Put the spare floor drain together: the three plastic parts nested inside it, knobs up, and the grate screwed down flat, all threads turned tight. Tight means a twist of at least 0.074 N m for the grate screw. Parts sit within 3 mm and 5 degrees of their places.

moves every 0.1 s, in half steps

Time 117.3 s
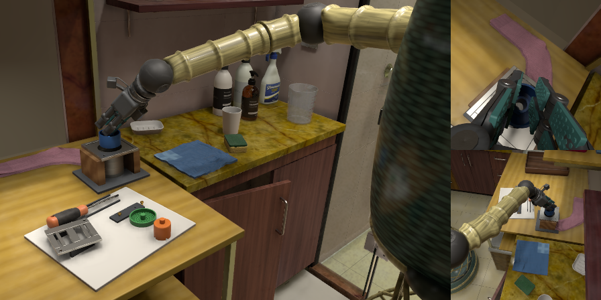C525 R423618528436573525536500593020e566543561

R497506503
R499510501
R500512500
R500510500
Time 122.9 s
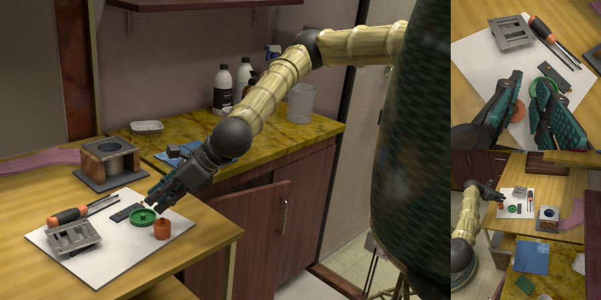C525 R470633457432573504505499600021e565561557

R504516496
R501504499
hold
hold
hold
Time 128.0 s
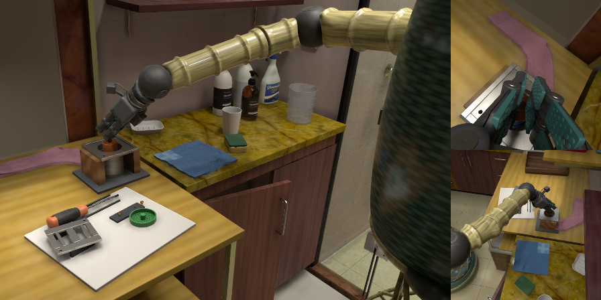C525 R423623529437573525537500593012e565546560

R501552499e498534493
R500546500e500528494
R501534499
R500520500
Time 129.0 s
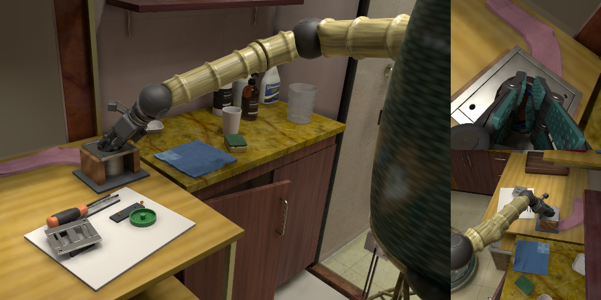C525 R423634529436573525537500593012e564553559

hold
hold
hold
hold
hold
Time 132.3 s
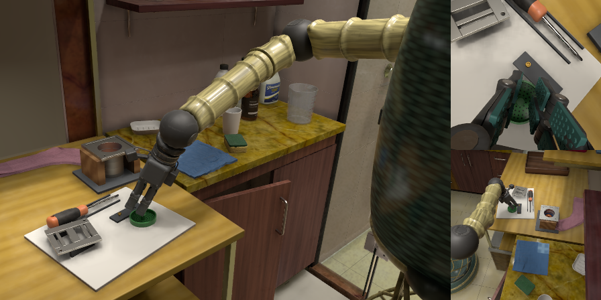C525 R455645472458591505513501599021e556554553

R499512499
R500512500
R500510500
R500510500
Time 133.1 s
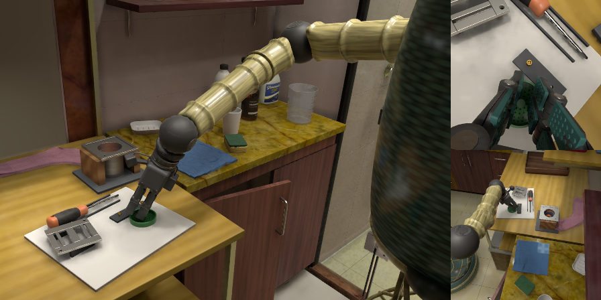C525 R455648472459591505513500599012e555555552

R500500500500500500500
hold
hold
hold
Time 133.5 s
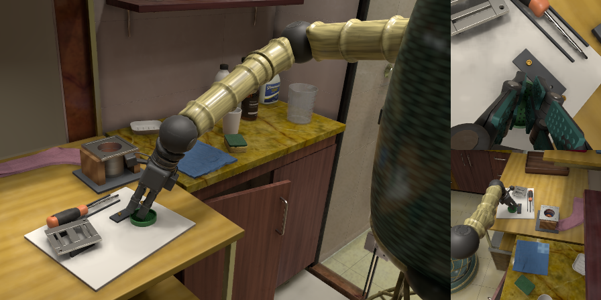C525 R455648472458591505513500599011e555555552

R499488499
R497474503e503488506
R491454516500502500500e507480510
R481440532500504500500e509466514
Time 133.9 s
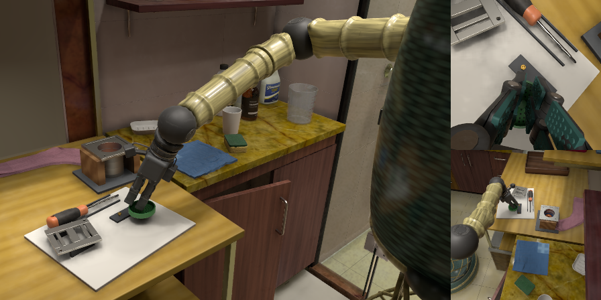C525 R454642473458591506514500599011e556552553

R468434552500506500500e511458515
R460440567500510500500e509458514
R455446578500512500500e510464512
R454456583501512499500e510474509
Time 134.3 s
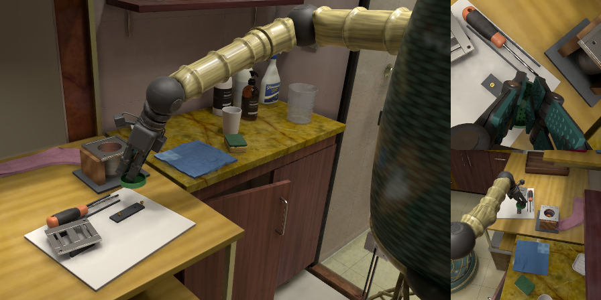C525 R445628489459591509521500598011e558544556

R451458585500512500500
R451464585500512500500
R451468585501512501500e499486501
R448470586501512501500
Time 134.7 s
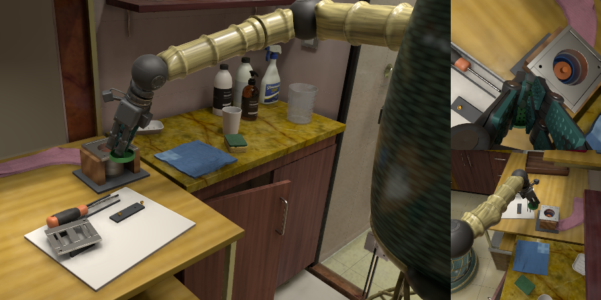C525 R436622505460591512529500596011e559539557

R448476588501510501500
R450482587501510501500
R455504575e487512491
R461518562501504501500
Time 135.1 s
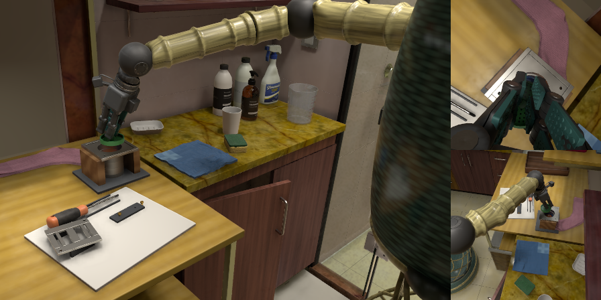C525 R424619525461591515535500594011e557538556

R477528539
R492526517
R499516501
R501504499500500500500
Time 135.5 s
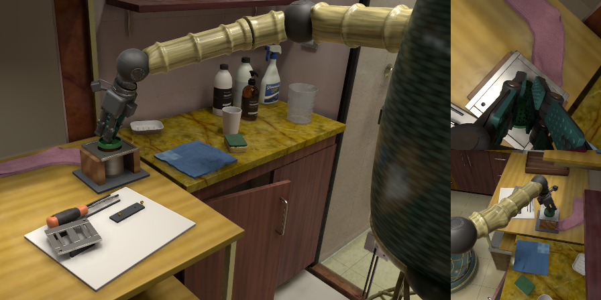C525 R422624529461591515536500593011e555541555

hold
hold
hold
R499504499
R497508500
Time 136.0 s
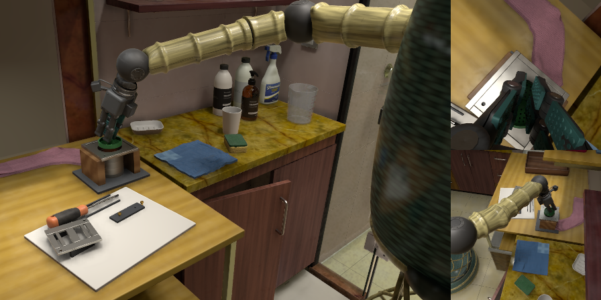C525 R422624529461591515536500593011e555541555

R497510500
R500510500
R501512499
R501512499
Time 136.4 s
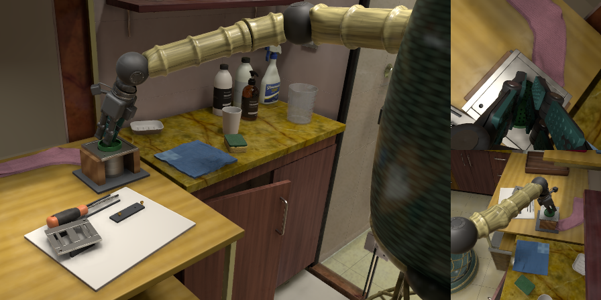C525 R422627530461591515536500593011e555542554

R499510499
R499510499
R500510500
R500510500
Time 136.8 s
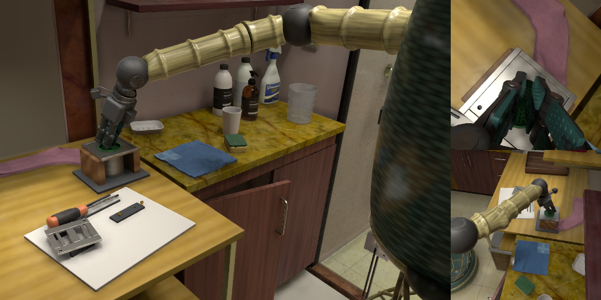C525 R421629529461591515536500593011e555543554

R500510500
R500510500
R500510500
hold
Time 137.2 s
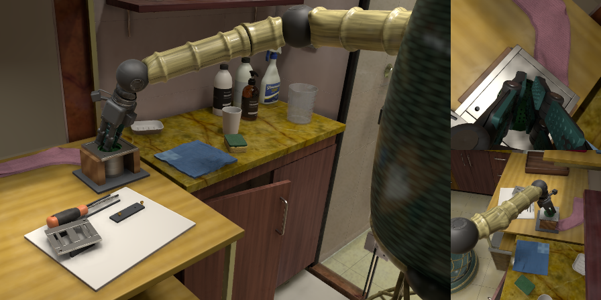C525 R421631529461591515536500593011e554544554

R500500500
hold
hold
hold
hold
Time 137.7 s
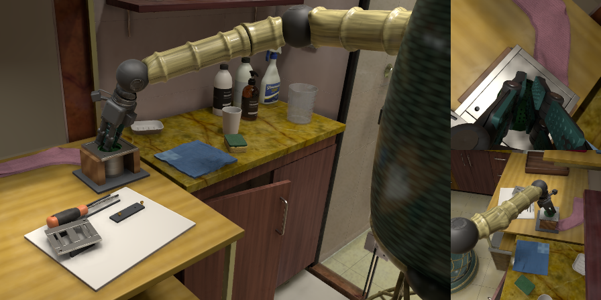C525 R421631530461591515536500593011e554544554

hold
R500500500500500500511
hold
R500498500
hold
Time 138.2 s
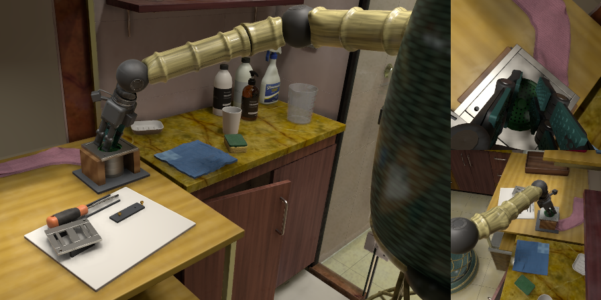C525 R421631530461591515536500593022e554544554

hold
hold
R501486499
R501474496500500500497
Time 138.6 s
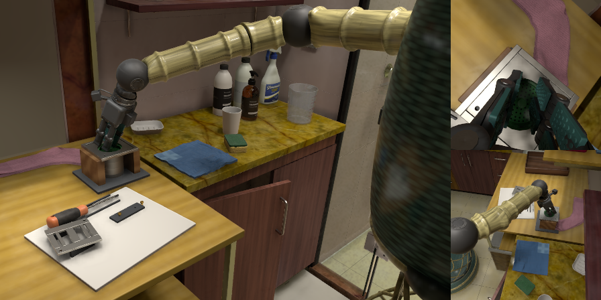C525 R421630530461591515536500593022e555543554

R501462482500502500500
R500462459500504500500
R497472429500508500500
R498486405500514497500e466496474
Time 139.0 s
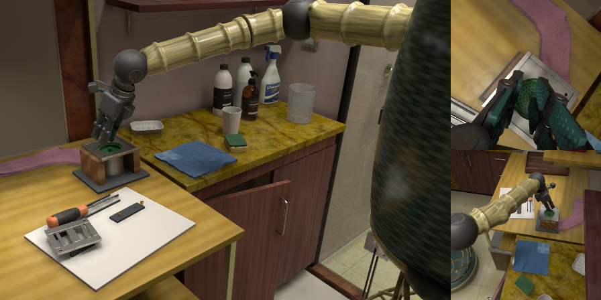C525 R421623521461591516539500592020e552539553

R499500392500520497500e455506464
R500508391500524500500e447506457
R500510391501526501500e444506451
R501514392500526500500e447516448
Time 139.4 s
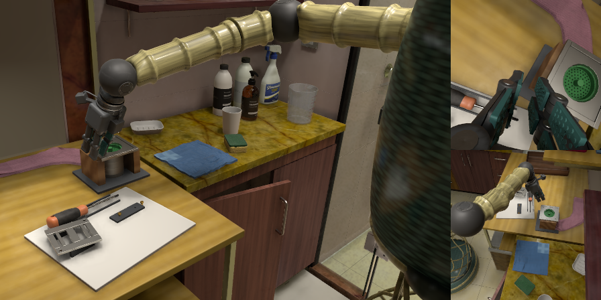C525 R421623498465591523554500584020e542540544

R501516392500526500500e444518443
R500520394501524501500e441514437
R500524394501524501500e444520434
R501522395501524501500e445524430
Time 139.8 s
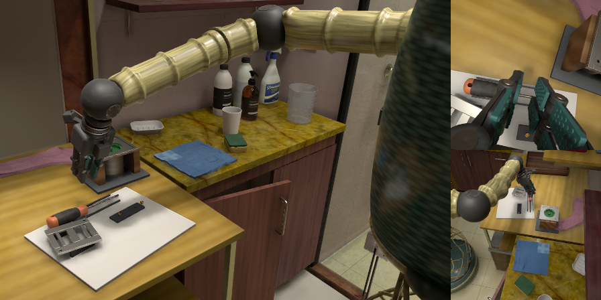C525 R421628475469590529569500573019e530544531

R503528394503524503500e449530426
R502534398503522503500e452534423
R501542408501516501500e460534428
R501546425501508501500e471536440
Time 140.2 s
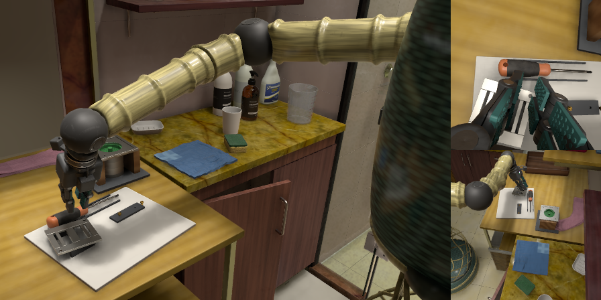C525 R422635454473590535579500561020e520551515

R500540453
R501532479
R500516494
hold
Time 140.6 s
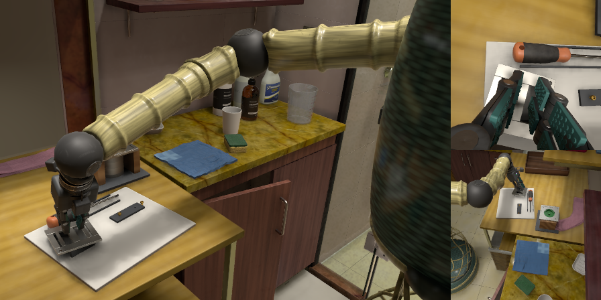C525 R422642447473589536580500560020e517555509

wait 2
R501502499
R501506499
R500510497
R499510499500502500500
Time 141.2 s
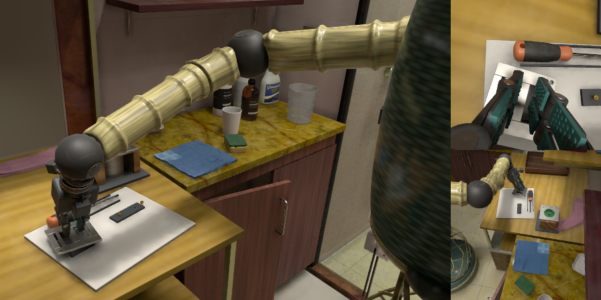C525 R422643447473589536580500560020e517556509

R500512500
R500512500
R501510499
R500506497
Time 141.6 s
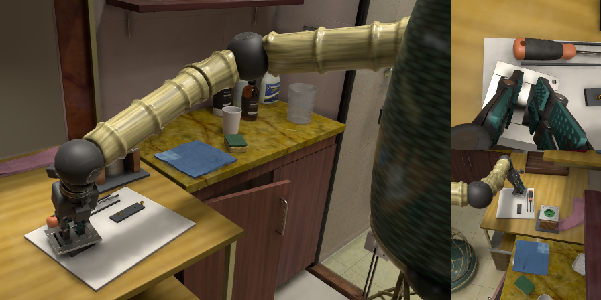C525 R422646447473589536580500559020e517557508

hold
R500500500
R500500500500500500481
hold
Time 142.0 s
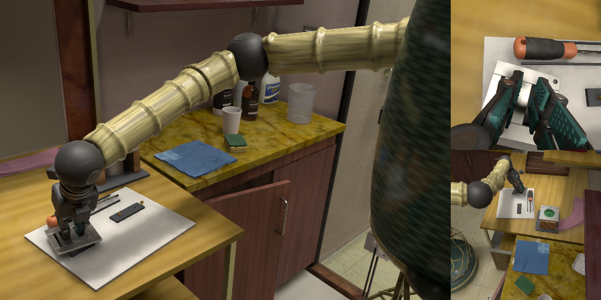C525 R422646447473589536580500559017e517558508

hold
hold
hold
hold
R500488500
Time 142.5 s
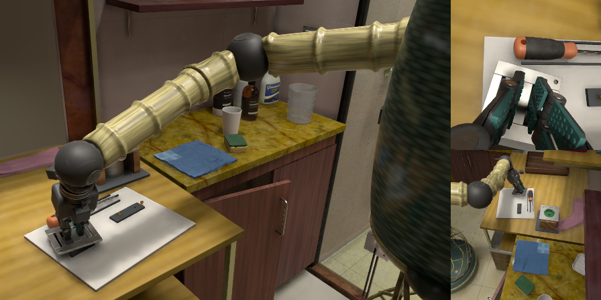C525 R422646447473589536580500559016e517558508

R501472501
R500446506
R501426514500498500500e505466524
R503416532
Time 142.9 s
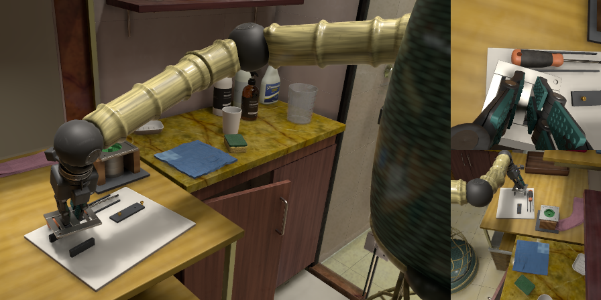C525 R422634449473589536580500560016e518552511

R502418551499496499500
R500430571
R501444585500496500500
R502462595500496500500e541476562
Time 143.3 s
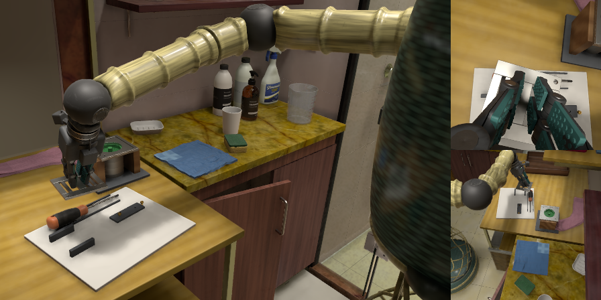C525 R422620465472589535578500563016e523542523

R503476600500496500500e543488559
R503490603500496500500
R501498602500494500500
R501504602
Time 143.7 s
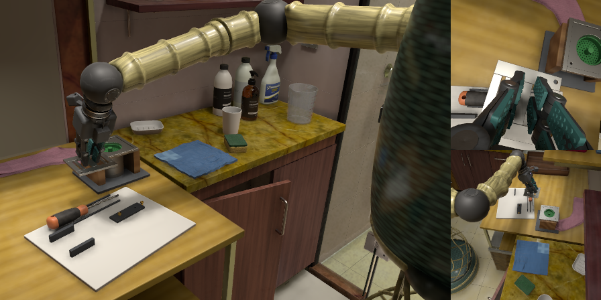C525 R422619484471590533576500565016e533540535

R501504602501496501500e544504546
R501506602501496501500
R503510600500496500500
R503508600500496500500
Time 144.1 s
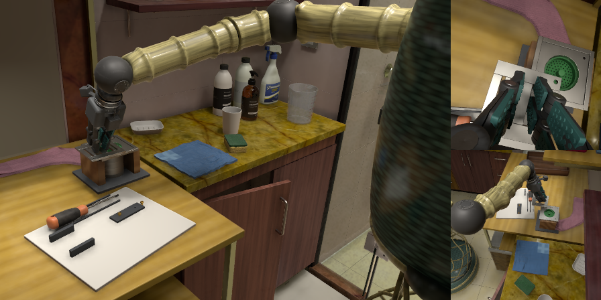C525 R422621509470590533573500568016e542540544

R502512598500496500500
R501514591e529510524
R502516578e528516520
R503516552
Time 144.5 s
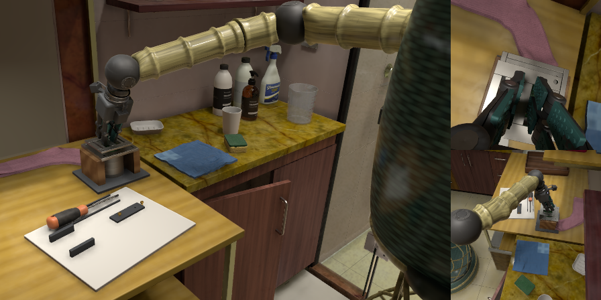C525 R423625528469590532573500569016e549542550

R500512527
R500506508
hold
hold
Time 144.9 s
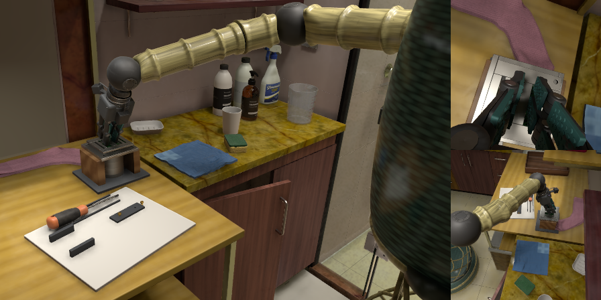C525 R423626530469589532573500569016e550542550

R501498499
R500498497500498500500
R500502497
R500504497
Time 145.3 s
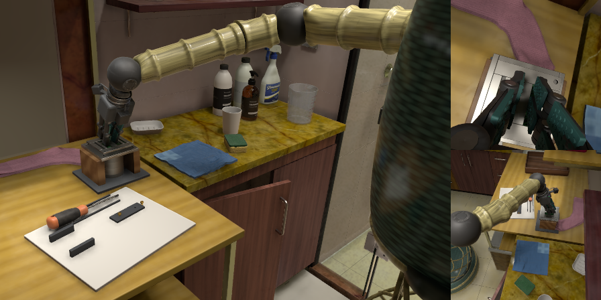C525 R423627530469589532572500569016e550543550

R500508500
R500508500
R501510499
R501498499
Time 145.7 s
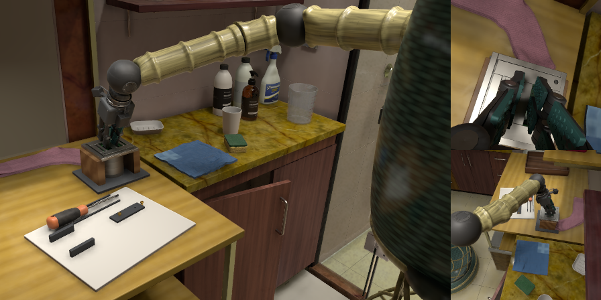C525 R423628530469589532572500570016e549543550

hold
R500496500
hold
hold
hold
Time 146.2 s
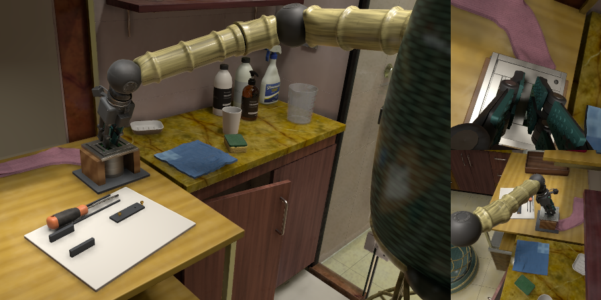C525 R423628530469589532572500569016e550543550

R500492497
R500488497
R501490499
hold
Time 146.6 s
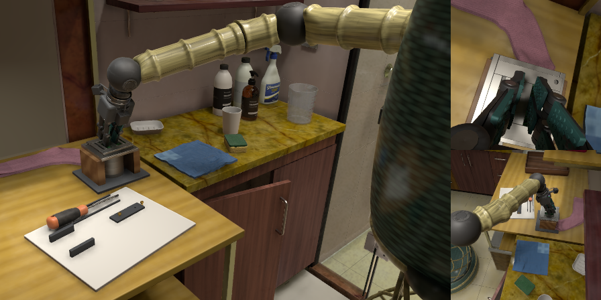C525 R423627530469589532572500569016e550542550

hold
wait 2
R500498500500498500500
R500502500
R500506500
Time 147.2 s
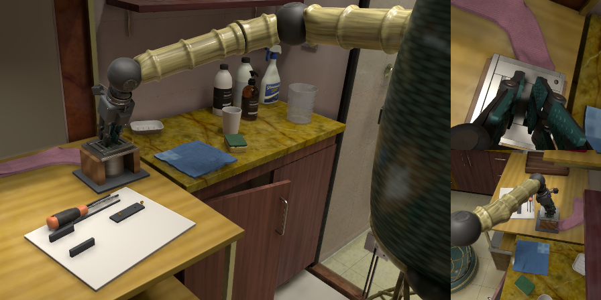C525 R423627530469589532571500570016e550542550

R500508497
R500508497
R501498499
hold
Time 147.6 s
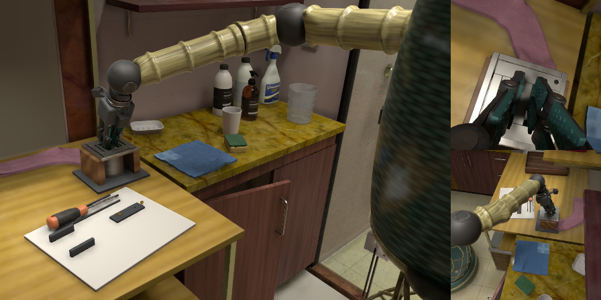C525 R423629530469589532571500570016e549543550

hold
hold
hold
hold
R500498500500500500510
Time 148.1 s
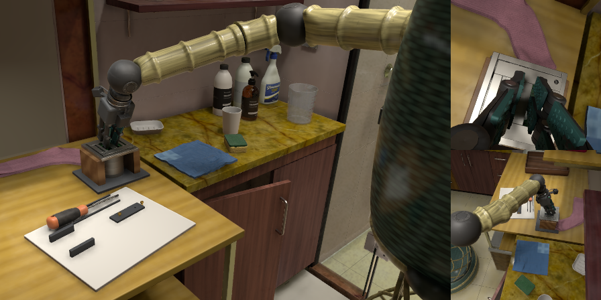C525 R423628530469589532571500570016e550543550

R500498500500500500504
hold
hold
hold
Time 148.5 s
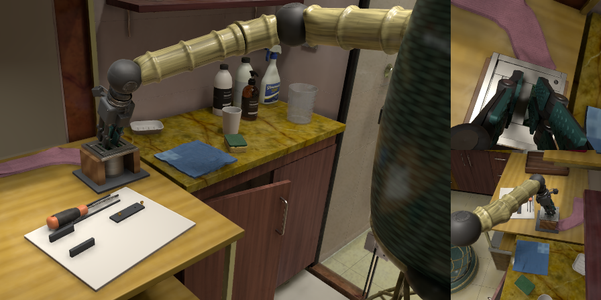C525 R423628530469589532571500570020e549543550

hold
R500500497
R498498496
R496498496
R497500497
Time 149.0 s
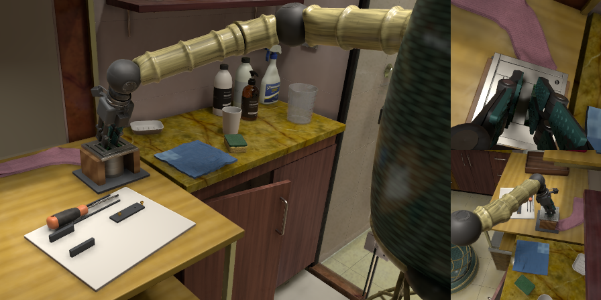C525 R422628530469589532571500570020e549543550

hold
hold
hold
R499486499
R501472496500500500496
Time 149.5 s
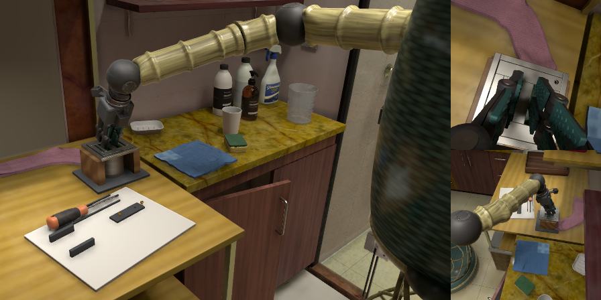C525 R422628530469589532571500570020e549542550

R509462476500498497500
R518466451497494494500
R524480424492488488500e491490495
R529502404489484479500e481500485
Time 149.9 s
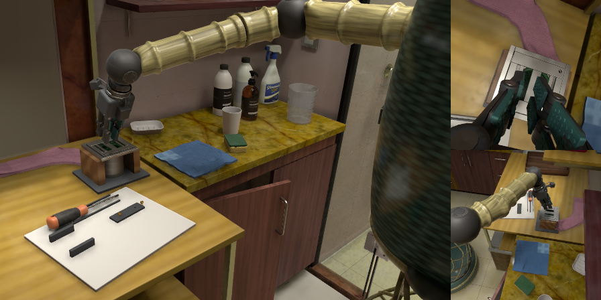C525 R425621520471592528568499573016e549538550

R531518395489482476500e474508478
R531526395486480476500e476516478
R533532397484478477500e478524477
R533538397484478477500e473526473
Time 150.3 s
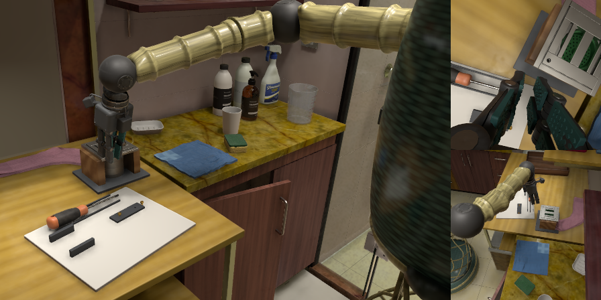C525 R431625501482597518558496581016e544541545

R530546400484478479500e476536473
R529556404482478481500
R524564424487484485500
R520570443491490489500
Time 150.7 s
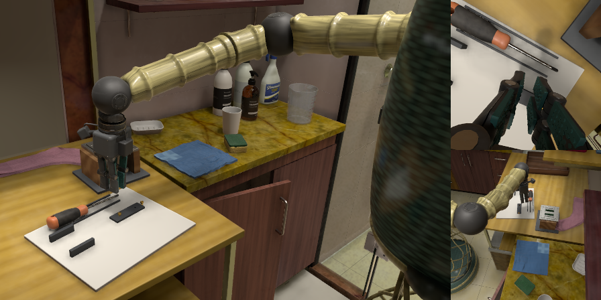C525 R438638478496600503543499590016e538549539

R511556467494494495500
R505538486
R501516499
hold
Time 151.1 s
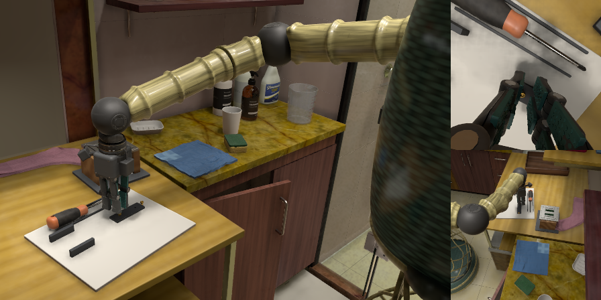C525 R440646474499600501540500592016e537554537

R500500500
hold
hold
hold
R499500499
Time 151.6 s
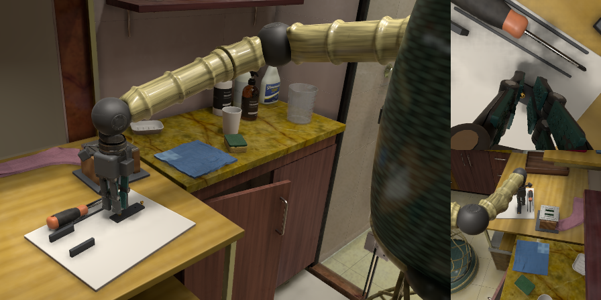C525 R440647474498600501540500592016e537554537

R497506500
R497510500
R497512500
R499510499
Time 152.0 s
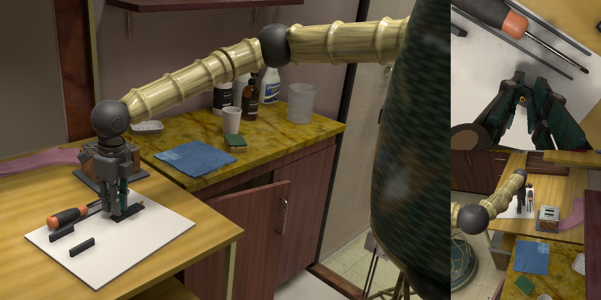C525 R439648474498600501540500592016e537555536

R500508500
R500504500
R500502500
R500500500501500501484
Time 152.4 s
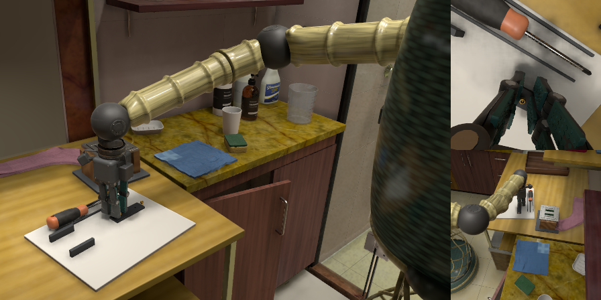C525 R439650474498600501540500592016e537556536

hold
R501498499500500500500
R501500499
R500500500
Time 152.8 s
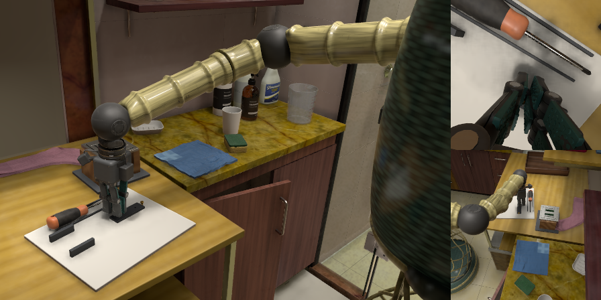C525 R440650474498600501540500592008e537556536

hold
hold
R500498500
R500486500
R499470501e505492507
